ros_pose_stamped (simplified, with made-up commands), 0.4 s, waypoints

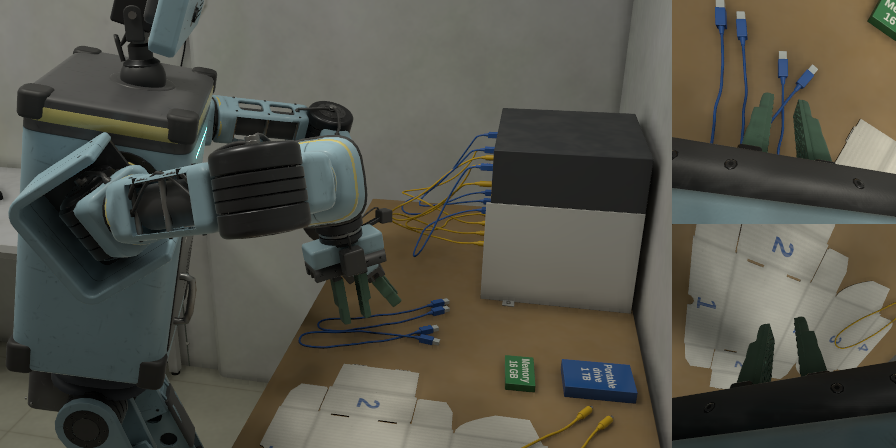R 354 -210 1055, 15 -6 -99, 94 32 13, 22. L 442 51 941, 58 6 -81, 10 -99 0, 22. Base. Camera 279 -1239 1632, 4 92 -39, 100 -5 -2
right_pose: {position: {x: 0.3537, y: -0.2104, z: 1.0552}, orientation: {x: 0.584, y: 0.807, z: 0.022, w: 0.080}}
right_gripper: {position: 0.0219}
left_pose: {position: {x: 0.4420, y: 0.0506, z: 0.9408}, orientation: {x: -0.950, y: -0.050, z: -0.308, w: 0.014}}
left_gripper: {position: 0.0217}
base: {forward: 0.0000, left: 0.0000, turn_left: 0.000}

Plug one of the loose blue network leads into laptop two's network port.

right_pose: {position: {x: 0.3538, y: -0.2102, z: 1.0552}, orientation: {x: 0.584, y: 0.807, z: 0.022, w: 0.080}}
left_pose: {position: {x: 0.4869, y: 0.0324, z: 0.8987}, orientation: {x: -0.903, y: 0.134, z: -0.402, w: -0.065}}
base: {forward: 0.0002, left: 0.0000, turn_left: -0.001}
